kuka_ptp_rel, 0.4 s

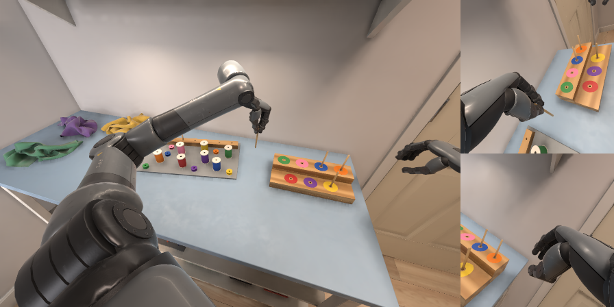R joints 52 35 -28 78 74 -47 -8, 758 -81 180, 23 44 -87, 72 53 46, 23, tips 17 27 123, 25 66 125, 6 66 125, -14 67 121. L joints 28 71 -11 111 68 -76 22, 600 345 196, 0 -1 -100, -98 19 0, 0, tips 16 -41 124, 24 -53 125, 6 -55 124, -13 -40 64. Torso joints 583. Base. Head 41 40. Camera 114 56 548, 58 50 -64, 66 -75 0

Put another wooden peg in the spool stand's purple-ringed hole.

R: GRIP(22.7)
L: PTP_REL {A1 10.57, A2 -8.68, A3 -11.46, A4 1.00, A5 -7.42, A6 -2.36, A7 7.20}
